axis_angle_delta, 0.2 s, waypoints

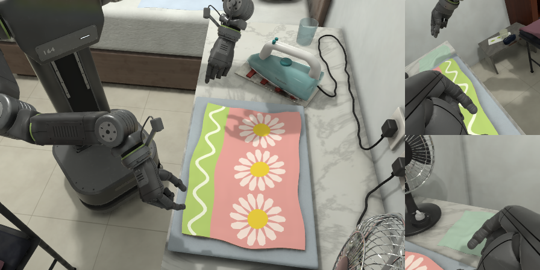R 763 -24 926, 45 55 -71, 78 -63 0, 17, tips 13 18 104, 13 60 106, 5 36 63, -8 34 56, -18 33 50. L 495 266 926, -20 -17 -97, -64 77 0, 17, tips 13 -18 104, 13 -60 106, 5 -36 63, -8 -34 56, -18 -33 50. Camera 1042 -182 1555, -48 37 -79, 61 79 0

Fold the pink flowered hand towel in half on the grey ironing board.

right position: -0.1 0.0 -2.6; gripper: 1.7; thumb: 0.0 0.0 0.0; index: 0.0 0.0 0.0; middle: 0.0 0.0 0.0; ring: 0.0 0.0 0.0; little: 0.1 0.0 0.0
left position: 0.0 -0.1 -2.5; thumb: 0.0 0.0 0.0; index: 0.0 0.0 0.0; middle: 0.0 0.0 0.0; ring: 0.0 0.1 0.0; little: 0.0 0.0 0.0
